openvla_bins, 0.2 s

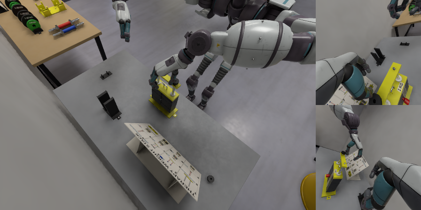R -159 -342 760, 0 74 67, 13 67 -74, 27, tips 24 26 134, 25 91 135, 9 55 93. L 30 -109 705, -2 50 87, 97 -21 15, 49, tips 16 -27 152, 33 -96 155, 9 -97 155. Base. Camera 881, 3 -50 -87

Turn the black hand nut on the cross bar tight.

128 128 128 128 128 128 58 128 128 128 128 128 128 128 128 128 136 117 134 128 128 128 112 130 129 128 128 128 128 128 128 128 128 128 128
